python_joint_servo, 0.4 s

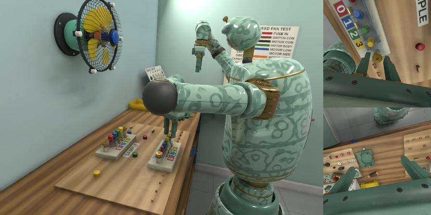R joints 148 60 -86 125 -101 141 -161, 333 -250 322, 0 0 -100, 0 100 0, 110. L joints 108 37 -96 129 122 -103 -1, 396 121 75, 1 0 -100, 82 -57 1, 33. Torso joints 211. Base. Camera 250 873 426, 23 -93 -30, -96 -26 6
right.servo_j([2.580, 1.051, -1.504, 2.178, -1.765, 2.466, -2.819])
right.gripper.move(0.110)
left.servo_j([1.892, 0.654, -1.668, 2.255, 2.138, -1.802, -0.011])
left.gripper.move(0.033)
torso.move(0.211)
base.move(0.000, 0.000, 0.000)

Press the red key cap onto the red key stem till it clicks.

right.servo_j([2.580, 1.050, -1.505, 2.177, -1.766, 2.466, -2.820])
left.servo_j([1.940, 0.634, -1.653, 2.193, 2.209, -1.819, -0.021])
left.gripper.move(0.030)
